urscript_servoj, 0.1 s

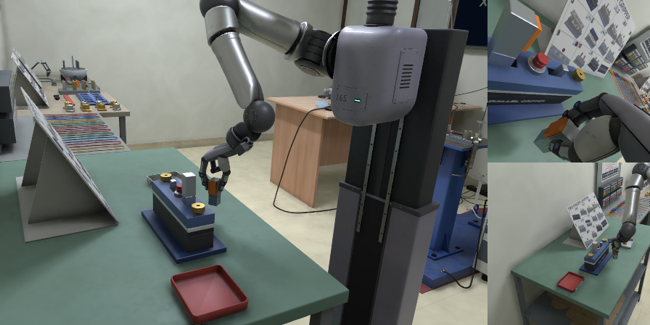R joints 118 26 30 130 66 74 -15, 380 -165 92, 0 0 -100, 48 -88 0, 17, tips 13 24 104, 20 53 105, 5 53 105, -9 36 47. Torso joints 827. Base. Camera 886 547 436, -61 -73 -31, -78 63 5
servoj([2.0629, 0.4463, 0.5230, 2.2739, 1.1539, 1.2882, -0.2613])
rq_move(202)
set_thumb([0.013, 0.024, 0.104])
set_index([0.020, 0.053, 0.105])
set_middle([0.005, 0.053, 0.105])
set_ring([-0.009, 0.036, 0.047])
set_torso([0.827])
set_base([0.000, 0.000, 0.0000])

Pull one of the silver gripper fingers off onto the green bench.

servoj([1.9342, 0.3966, 0.5277, 2.2020, 1.1433, 1.2943, -0.1466])
rq_move(250)
set_thumb([0.015, 0.042, 0.098])
set_index([0.019, 0.044, 0.102])
set_middle([0.005, 0.045, 0.102])
